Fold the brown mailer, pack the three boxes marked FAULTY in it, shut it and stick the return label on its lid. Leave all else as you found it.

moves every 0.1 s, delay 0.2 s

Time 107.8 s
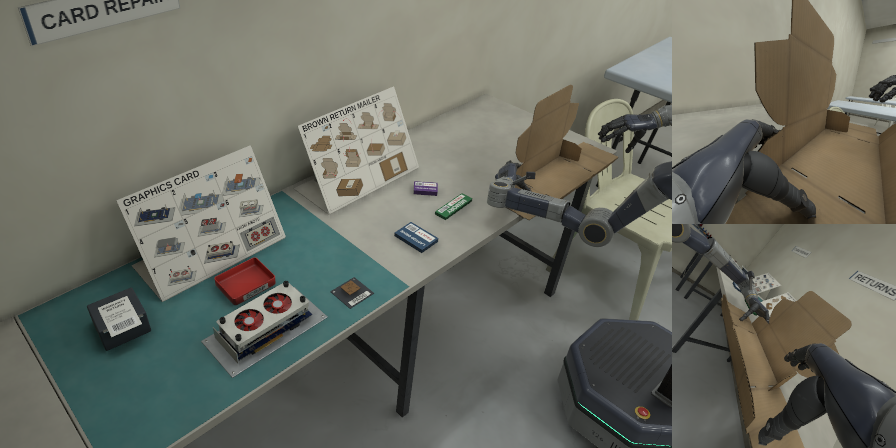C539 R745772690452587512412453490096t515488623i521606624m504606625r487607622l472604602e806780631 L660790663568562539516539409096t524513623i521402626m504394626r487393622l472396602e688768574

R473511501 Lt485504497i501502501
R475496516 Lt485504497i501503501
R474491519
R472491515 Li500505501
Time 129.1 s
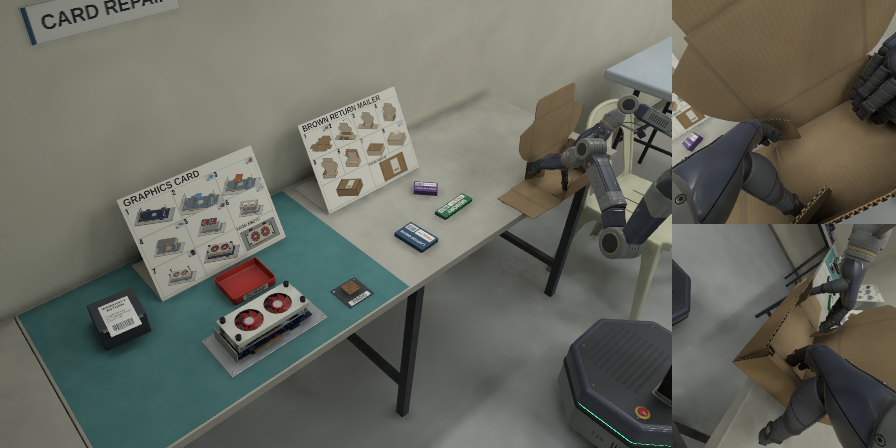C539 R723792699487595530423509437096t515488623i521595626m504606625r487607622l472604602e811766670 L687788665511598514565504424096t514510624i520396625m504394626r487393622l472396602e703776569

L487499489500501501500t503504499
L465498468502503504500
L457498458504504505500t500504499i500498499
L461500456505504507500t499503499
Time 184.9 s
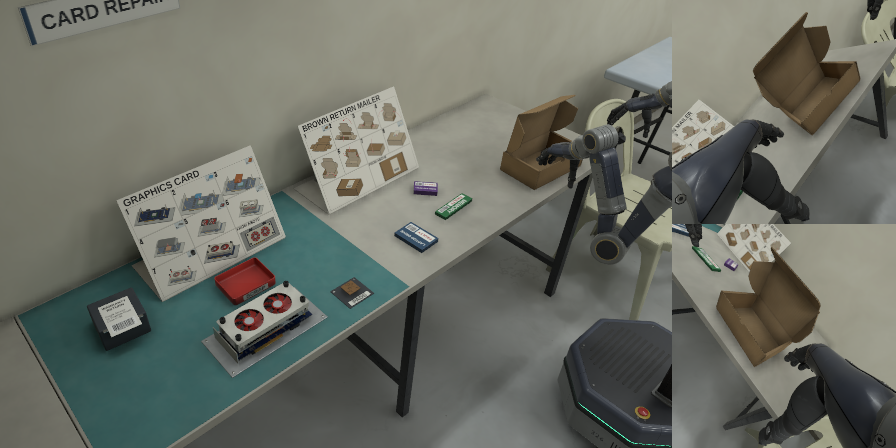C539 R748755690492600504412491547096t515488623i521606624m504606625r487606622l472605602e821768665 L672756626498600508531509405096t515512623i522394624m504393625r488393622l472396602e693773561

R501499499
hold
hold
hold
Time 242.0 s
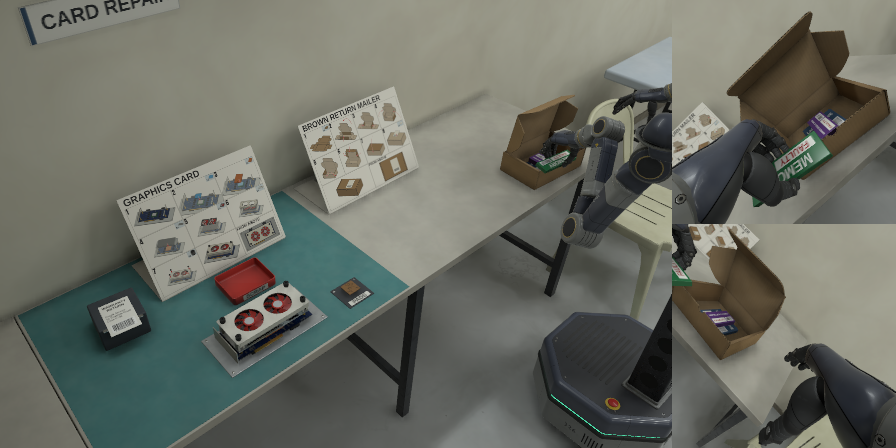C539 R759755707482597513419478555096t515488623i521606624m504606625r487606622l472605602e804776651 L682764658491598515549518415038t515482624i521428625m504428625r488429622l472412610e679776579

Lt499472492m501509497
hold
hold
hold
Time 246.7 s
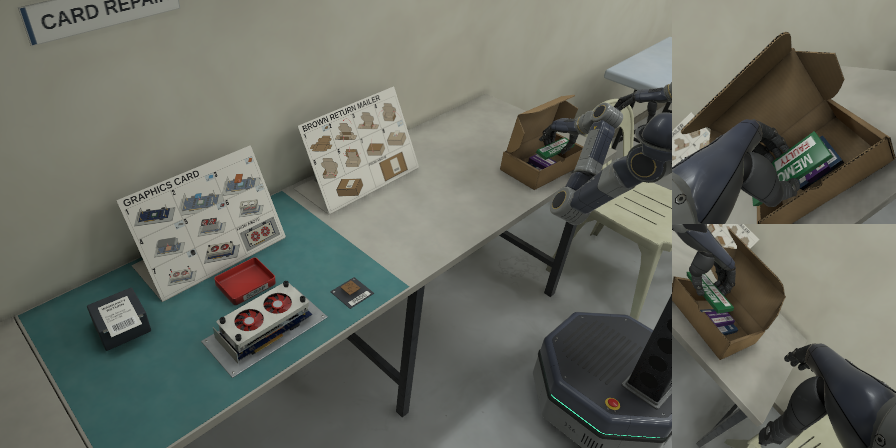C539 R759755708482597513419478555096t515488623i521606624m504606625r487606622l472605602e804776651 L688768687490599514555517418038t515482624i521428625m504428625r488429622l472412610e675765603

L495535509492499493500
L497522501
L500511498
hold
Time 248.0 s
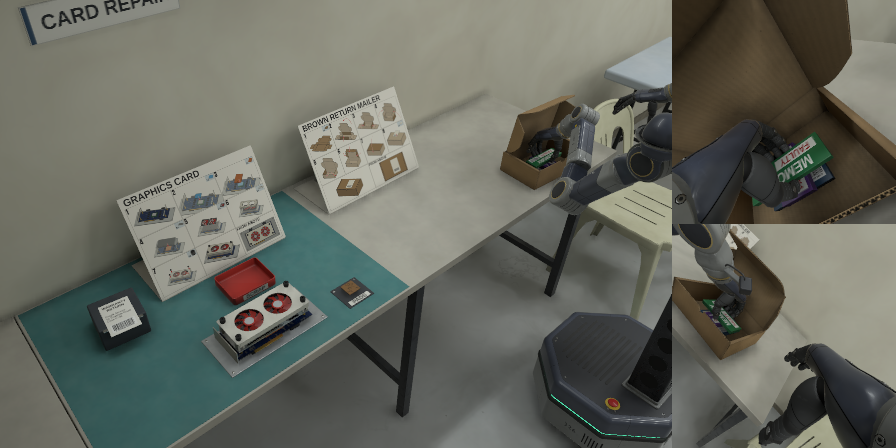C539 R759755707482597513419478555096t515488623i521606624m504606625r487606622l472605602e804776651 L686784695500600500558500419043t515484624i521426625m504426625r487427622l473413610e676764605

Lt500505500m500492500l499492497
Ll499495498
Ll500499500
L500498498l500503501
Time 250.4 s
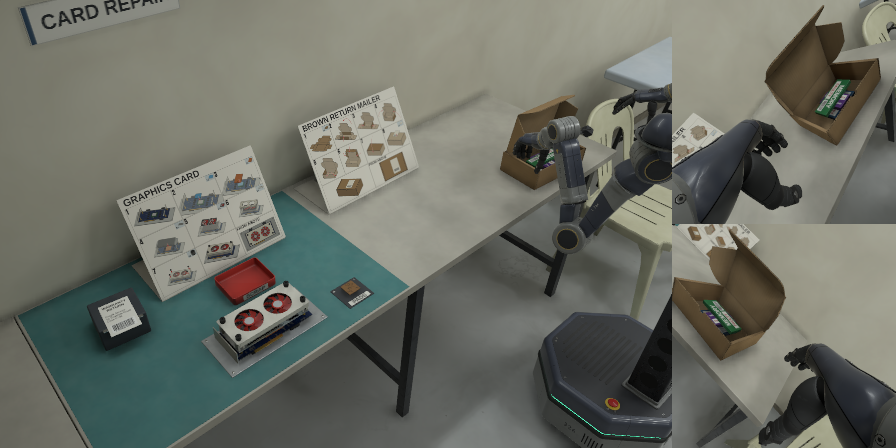C539 R759755707482597513419478555096t515488623i521606624m504606625r487606622l472605602e804776651 L655755640498599510520511403058t515490624i521417625m504417625r487416622l473414609e669772571

L500500499
hold
L500500499
hold
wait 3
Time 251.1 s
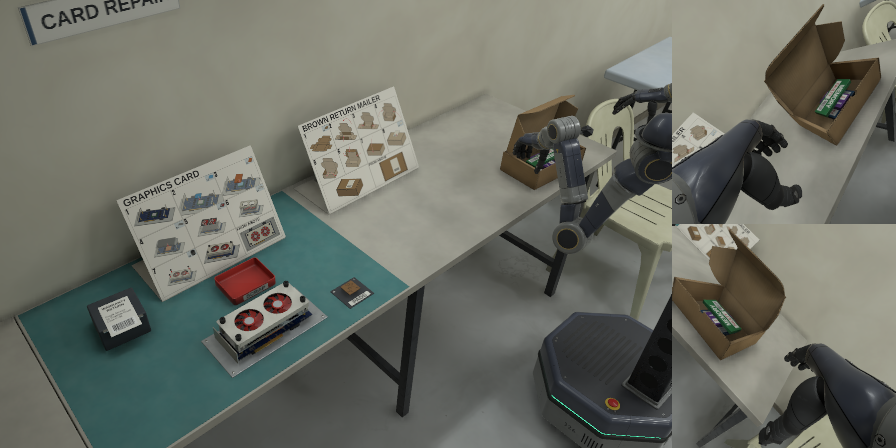C539 R759755707482597513419478555096t515488623i521606624m504606625r487606622l472605602e804776651 L654756640498599510520511403058t515490624i521417625m504417625r487416622l473414609e669772571

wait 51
R484492506503492504500t500509502i500491501m500495500r500495500l500497502 L497492512507507501500t500504500i500495500m500495500r500495500l500496499
R468484512506483509500 L494484525513515502500t500512500i500487500m500487500r500487500l500489497
R463482515506481511500m500496500r500496500l500497502 L492482529515518502500i500488500
R463482515506481511500m500495500r500496500l500496502 L492481529516518502500
R463481514507481511500r500496500 L493481529516517502500
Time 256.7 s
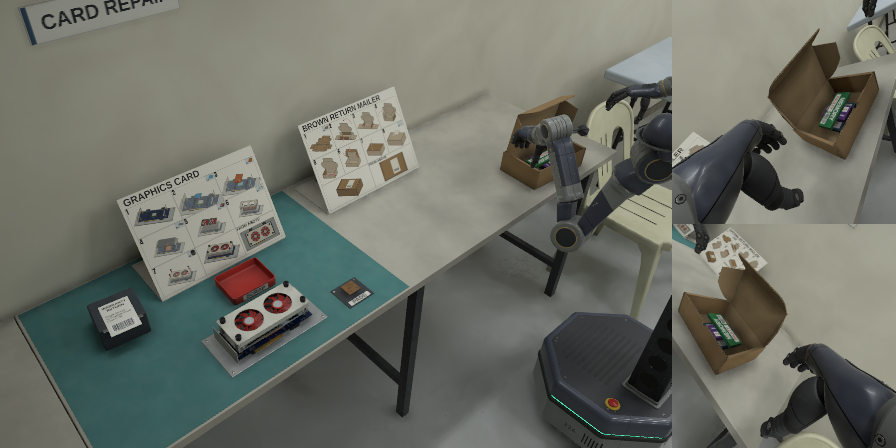C539 R747750712469594514413466536088t515496624i521597625m504602625r487601622l472602604e806773659 L652750650499597526502526403079t515500624i521406625m504406625r487405622l472404607e667771572

R463481514507481511500t500501500i500499500m500501500l500497501 L493482529516517502500
R463481515507481511500t500506501i500496501m500501500r500498500 L492482528516517502500
R463482515506482511500t500501500i500500501m500498500 L492483529515517502500
R462485513506483510500t500499500i500501500 L495486532514516502500
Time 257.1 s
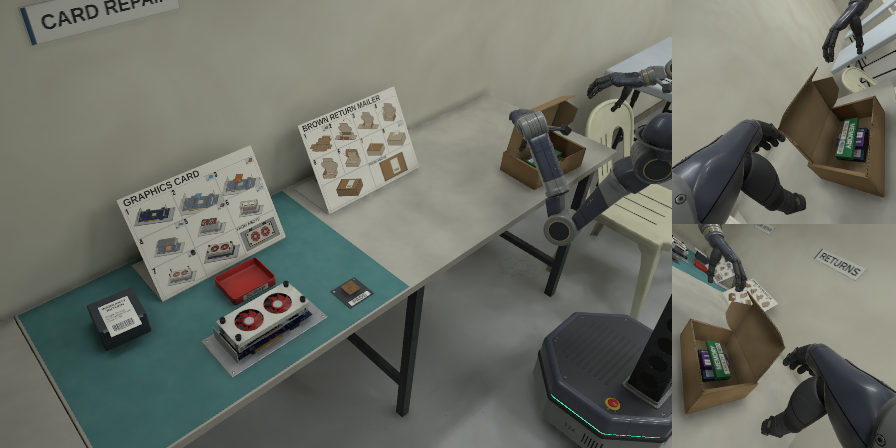C539 R729741719451586511414450505084t515498625i521595625m504600626r487597622l472597606e804767672 L649741664506588547475547415083t515502624i521404625m504404625r487403622l472403606e662767576

R460489509505485509500e486486524 L502490534512513501500
R459498500503491506500 L512499533507507501500
R460507489 L522507531503502501500
R463511478 L531511526
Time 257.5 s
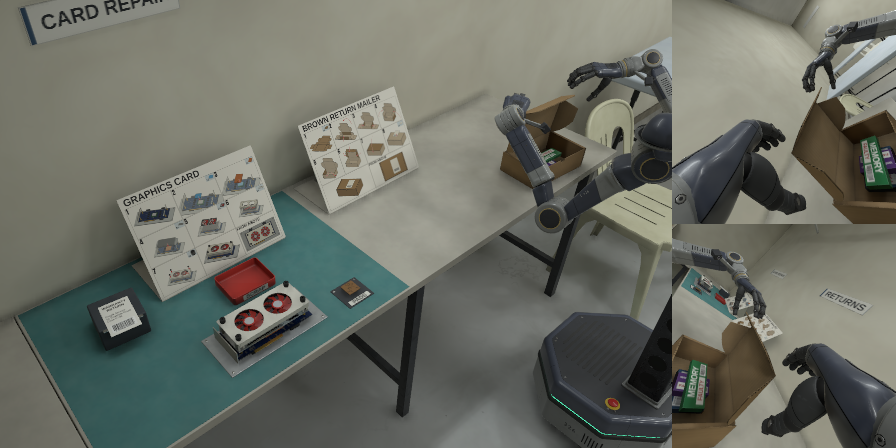C539 R713737723440580504421441484084t515498625i521596625m504597625r488597622l472597606e800762681 L649737678515580559460559430083t515502624i521404625m504404625r487403622l472403606e658763582

R469511473501500501500 L533511518501500500500
R486510477500497502500 L525510504502503499500
R503510482499493503500 L515510491502507498500
R511511485499492503500 L510510485503508498500
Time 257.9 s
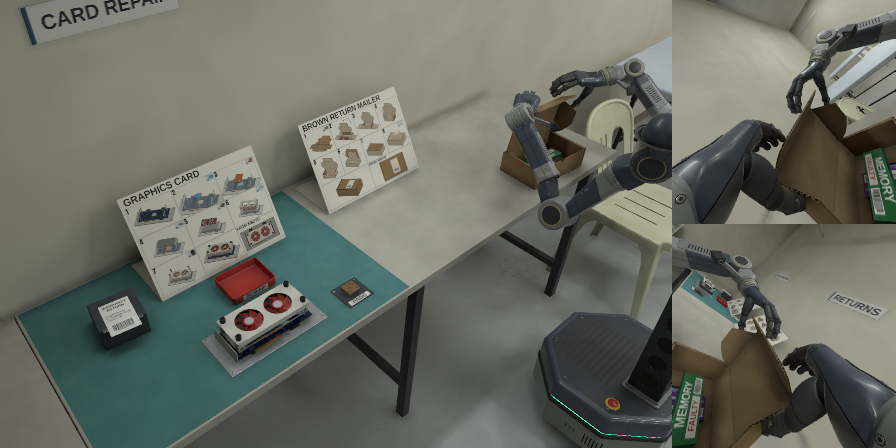C539 R698741714438579504422440482085t515496625i521596625m504597625r488597622l472597606e793764680 L662742688516579560458560432084t514503624i521404625m504404625r487403622l472403606e662765587

R511511486499492503500t501501500 L509511484503508498500t501500501
R511510486499492503500 L509511485502509498500t502500501
R511511486499491502500 L509512486501509499500
R510512487500491501500t501502500 L509513486501509499500
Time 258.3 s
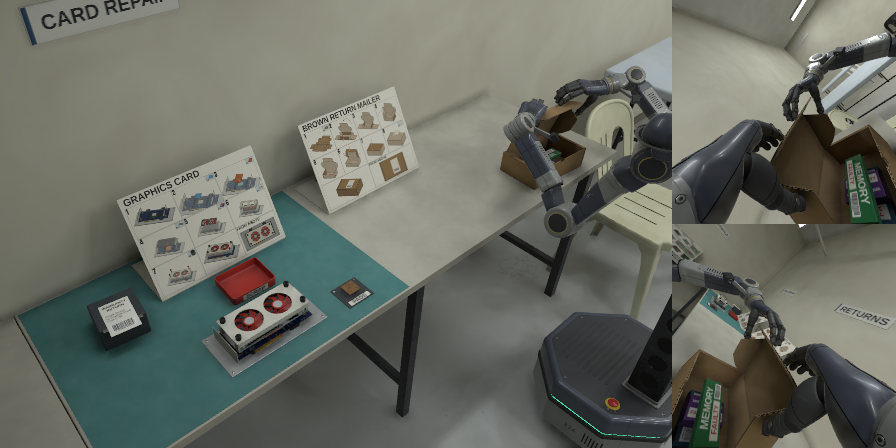C539 R703747707434575494429435473085t514497624i521597625m504597625r488597622l472597606e793769672 L667747682527575560451564441085t514504625i521403625m504404625r487403622l472403606e668769583

R509513487500491500500e504502496 L509513486500509499500t501499500
R508514488500491500500t502502500 L509514488500509500500t501498500i500502501
R507515489500491499500 L508515489499509501500t500498500i500504501m500501500r500506500l500504502e499500496
R507514489502492496500t502501500 L507515490497508503500t500493501i500506501m500503500l500505502e496499497
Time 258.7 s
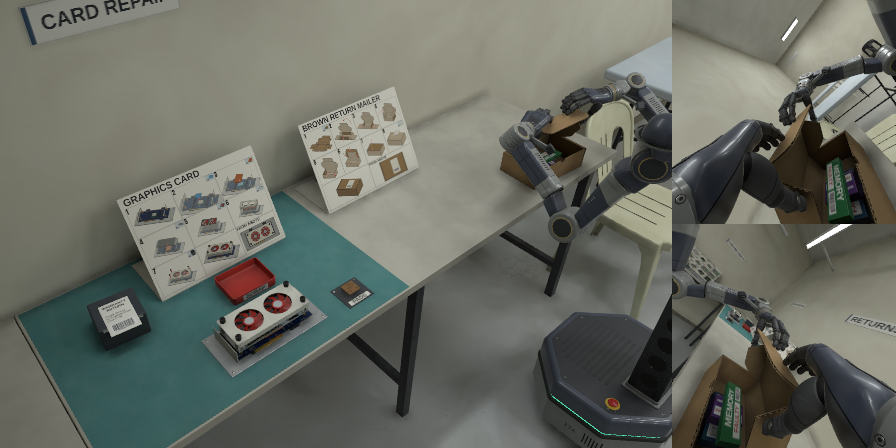C539 R706752702435575486433435464085t514497624i521597625m504597625r488597622l472597606e794771670 L671752677534574557445565448085t515503625i521402625m504404625r487403622l472403606e670771581

R506512490503494494500i500499500 L507514492495506505500t500494501
R505510492506498490500 L506511493492502509500t500496501i500503501
R505507493509501486500m500499500 L506509494489499513500t500499500i500502500m500502500
R505506492509501485500 L506507493488498514500t500501500i499500500m500501501
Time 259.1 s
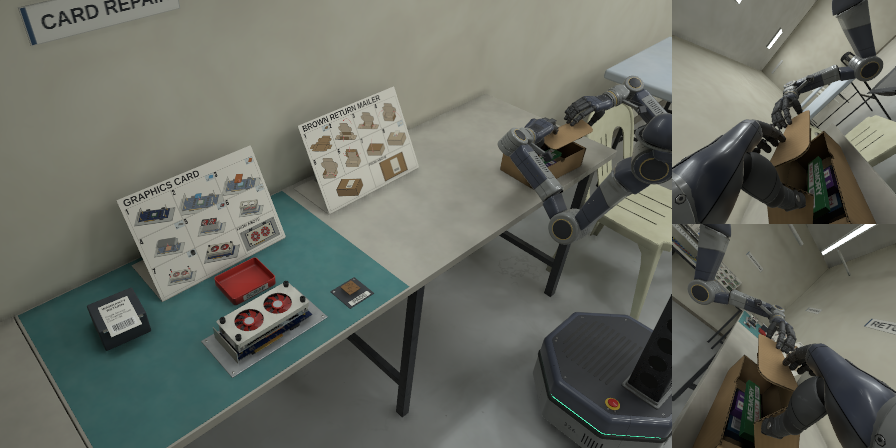C539 R709758697442579482433441455084t516497624i521596625m504597625r488597622l472597606e795771669 L674758672536579550437560451080t515499625i521405626m504404625r487409622l473408608e669771579

R505505492509501485500t499500500 L505506493488498514500
R505506492510502485500t499499500 L505507493488498514500t500504499i500497499m499500501r500494500l500495498
R505502492509502487500 L506504494489498513500
R505482497505501492500 L503486496494499509500
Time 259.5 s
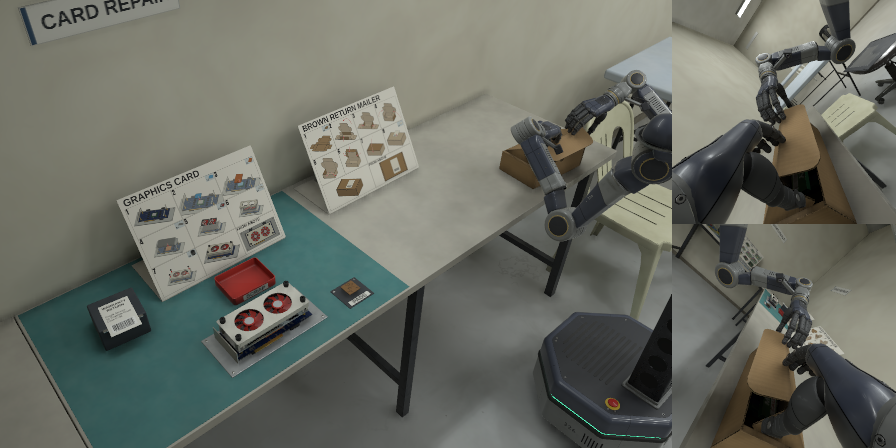C539 R712761695461592495421464450083t516498624i521596625m504596625r488597622l472597606e796769672 L676762668517592536428536441080t515500625i520406626m505403625r487409622l472408608e667770580

R504462501501501497500e501476531 L500469499498499503500m499501500
R499458501499506496500 L494464503498499499500
R493464499498511493500 L486468507496498498500l500499500
R486479497496516490500 L475484511494496497500
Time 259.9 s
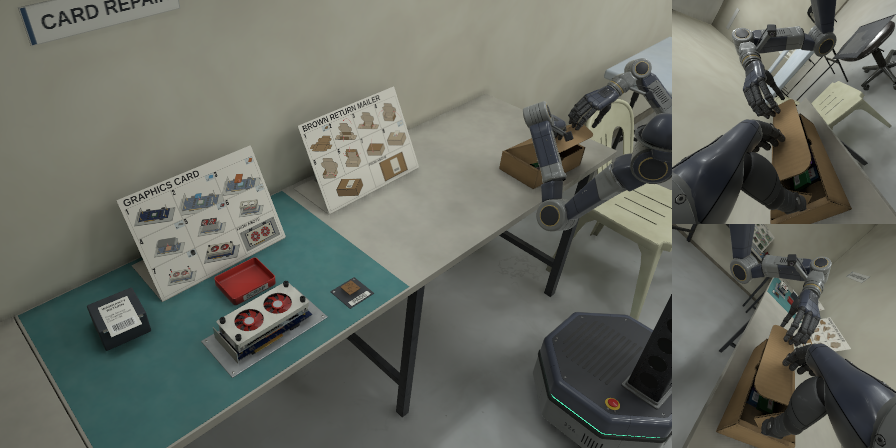C539 R714751694472596503416477451084t515497624i521596625m504596625r488597622l472597606e797763681 L676754667507596528426524437084t515503624i521404625m504403625r487403622l472403606e661765584

R481493496495521488500 L467499515492495496500
R479499495495522487500 L464506517491494496500
R480500495495522487500 L464508517491494496500m500501500
R480500495495523487500 L464509517492494496500
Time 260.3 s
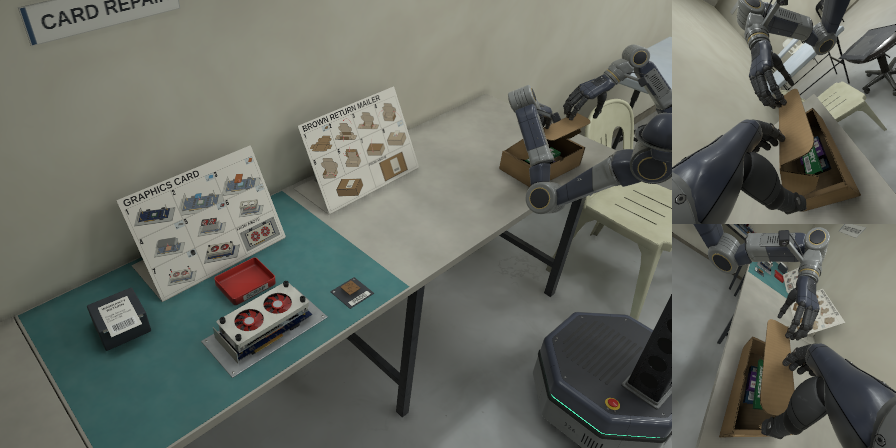C539 R708744693489599502403490477084t515497624i521596625m504596625r488597622l472597606e792752693 L664749673511598518431521431085t515503624i521403625m504403625r487403622l473404606e653755591

R480499495495522486500 L465508517492494496500e488475513
R480499495495522487500 L466509517492494496500
R480500495496522487500e473470512 L469512518492494497500
R480500496495522487500e477462513 L482520518494495498500
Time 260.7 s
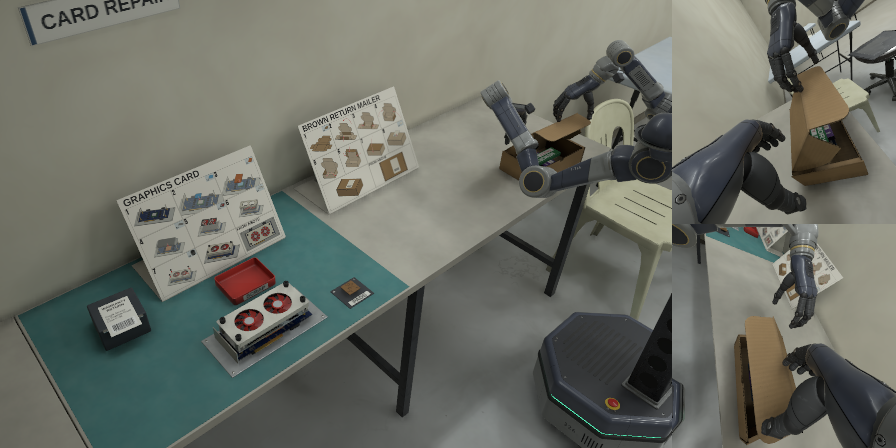C539 R699744692510599494401511511084t515497624i521596625m504596625r488597622l472597606e780742700 L648753681517598506439515422084t515503624i521403625m504404625r487403622l473404606e647745597

R481500497495522487500e478459511 L498528518497497499500
R482500497495522487500e474461506 L509533517499499500500
R482500496495522487500e473462502 L515533515
R481501496496522487500e472463498 L517533514
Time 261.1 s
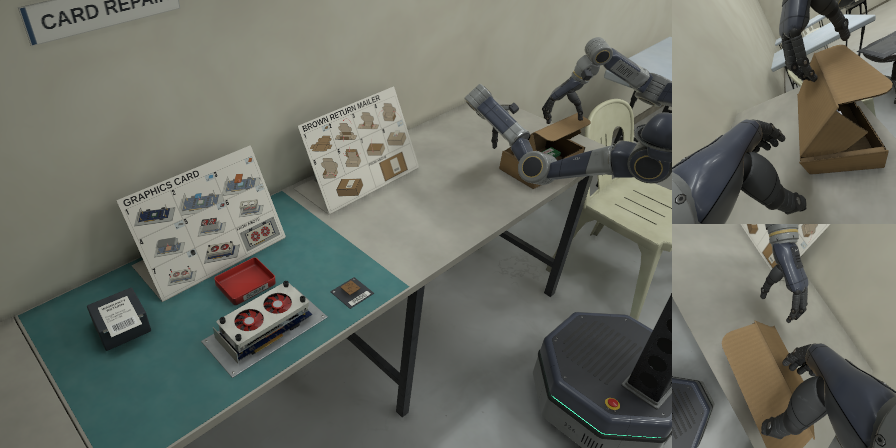C539 R690744689528593478418535544084t515497624i521596625m504596625r488597622l472597606e766723705 L643765690521598499444511418084t515503624i521403625m504404625r487403622l473404606e648739605

R482500497496521488500e474467495 L517531513
R490499498497513493500e482482495 L511518507
R498499499e494496498 L504505501
Re500500500
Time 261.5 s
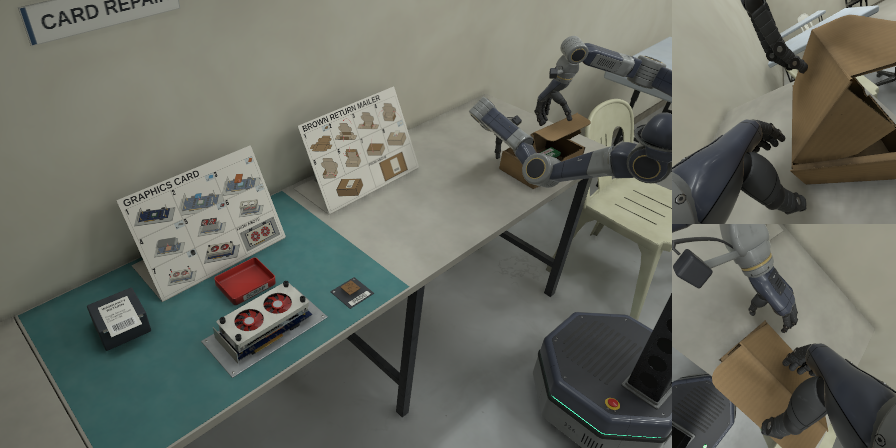C539 R683744688535586463440551562084t515497624i521596625m504596625r488597622l472597606e755709704 L649778695520598498444510418084t515503624i521403625m504404625r487403622l473404606e653742608

hold
hold
hold
R497508500501500500500 L504507500
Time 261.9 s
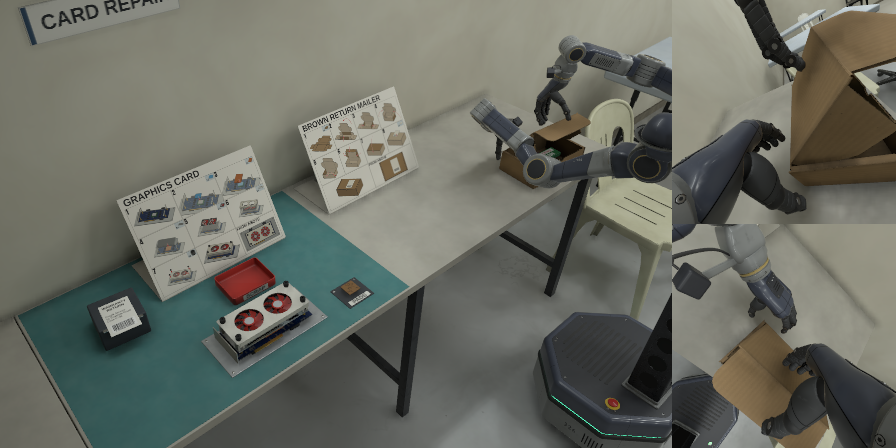C539 R683744688535586463440551562084t515497624i521596625m504596625r488597622l472597606e755709704 L649778695520598499444511418084t515503624i521403625m504404625r487403622l473404606e653743608

R494515500 L507514500
R493517500501500501500 L508516499
R494517501502501503500 L508514499500501500500
R498516500506501506500 L506509499
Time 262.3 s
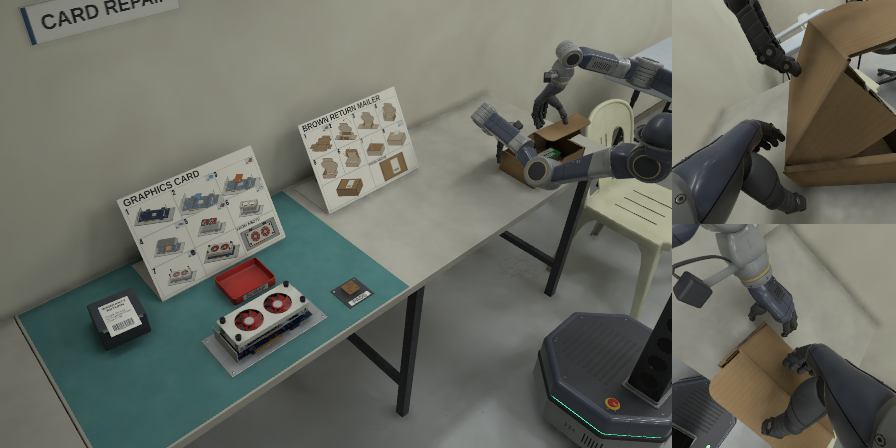C539 R681750688535587464440550563084t515497624i521596625m504596625r488597622l472597606e754712703 L651783696520598499444511418084t515503624i521403625m504404625r487403622l473404606e654745607

R501514499510500509500
R501514499511500510500e514509504
R501515500511500510500t500503501e514507504
R500516501509500509500t499505501
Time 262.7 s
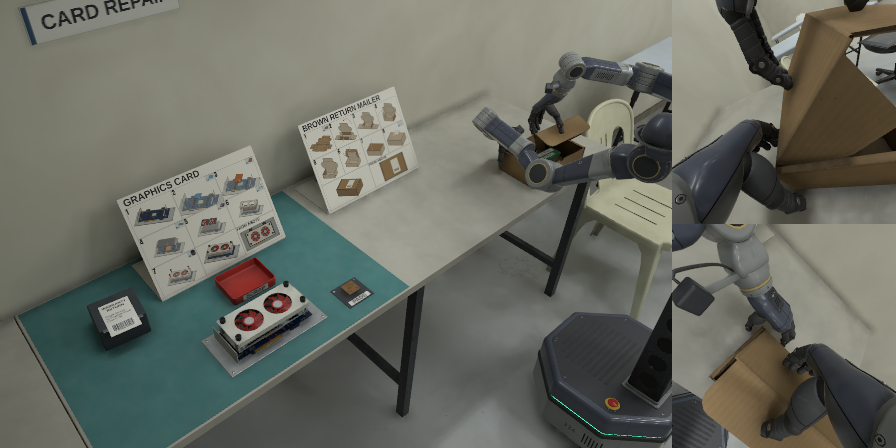C539 R679757689524594475436534568087t515494623i521596625m504596625r488597622l472597606e759716705 L652785695520598499443511418084t515503624i521403625m504404625r487403622l473404606e655746607

R499516502508500508500t499506501 L500499500
R501515500509500509500t499509502
R503514496510500509500t500510502
R502508497507500506500t500511502 Li501501501
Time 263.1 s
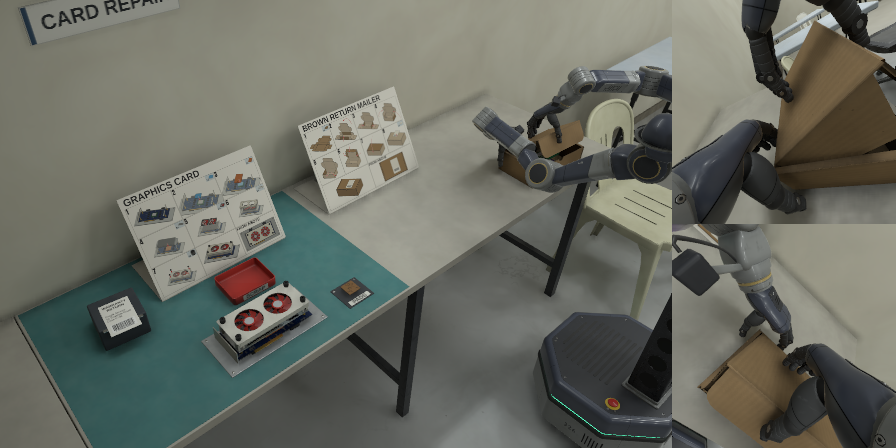C539 R679764689511599489432516572089t515492623i521596625m504596625r488597622l472597606e764720706 L652785696520598499444511418084t515503624i520403625m504404625r487403622l473404606e655746607

Rt500512502
R500501501t501512502 Li502501501
Rt501512502
R500500501t501512502
